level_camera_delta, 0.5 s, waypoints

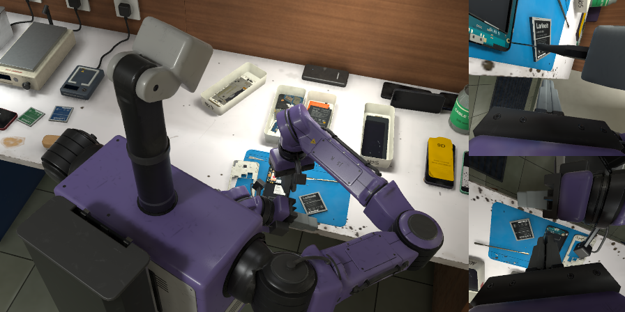R 130 1071 851, 0 100 0, -96 0 -28, 7. L 185 1132 781, 88 47 7, 47 -88 -5, 0. Base. Camera 1165, 0 75 66, 100 0 0

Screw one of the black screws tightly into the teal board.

R499496500500380500493 L500500500500500500501 B500500500
